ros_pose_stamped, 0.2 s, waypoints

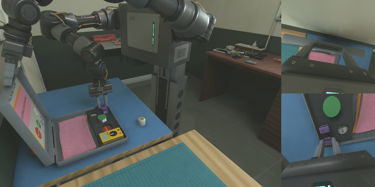R 356 -70 846, 0 0 -100, 96 -28 0, 25. L 682 -40 1120, 41 -12 -91, -29 -96 0, 92. Base. Camera 721 606 1329, -60 -63 -49, -72 69 0
right_pose: {position: {x: 0.3562, y: -0.0696, z: 0.8456}, orientation: {x: 0.800, y: 0.600, z: 0.002, w: 0.001}}
right_gripper: {position: 0.0248}
left_pose: {position: {x: 0.6822, y: -0.0396, z: 1.1201}, orientation: {x: 0.966, y: -0.141, z: 0.214, w: 0.031}}
left_gripper: {position: 0.0922}
base: {forward: 0.0000, left: 0.0000, turn_left: 0.000}

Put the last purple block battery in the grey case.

right_pose: {position: {x: 0.3564, y: -0.0697, z: 0.8446}, orientation: {x: 0.800, y: 0.599, z: 0.001, w: 0.000}}
right_gripper: {position: 0.0348}
left_pose: {position: {x: 0.6824, y: -0.0398, z: 1.1200}, orientation: {x: 0.966, y: -0.141, z: 0.214, w: 0.031}}
left_gripper: {position: 0.0602}
